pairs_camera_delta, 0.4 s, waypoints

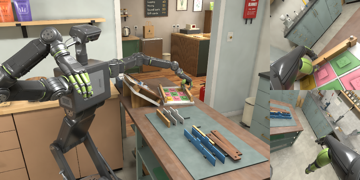R -212 2 812, 3 93 37, 80 20 -57, 96, tips 15 -12 123, 21 106 124, 4 106 125, -13 107 122, -28 104 102. L 419 -4 1720, 3 93 36, -100 3 0, 12, tips 15 -33 124, 24 -60 125, 8 -60 124, -10 -43 56, -22 -41 51. Base. Camera 687, -3 -93 -36

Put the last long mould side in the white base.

L: position x=+1 y=+4 z=+1 rotation rx=+0.0 ry=+0.1 rz=+0.0 grip=-12 thumb thumb_x=+1 thumb_y=-27 thumb_z=-11 index index_x=-3 index_y=+12 index_z=-5 middle middle_x=-2 middle_y=+15 middle_z=-8 ring ring_x=+0 ring_y=+1 ring_z=+0 little little_x=+0 little_y=+0 little_z=+0 | base forward=+0 left=+0 turn_left=+0.0
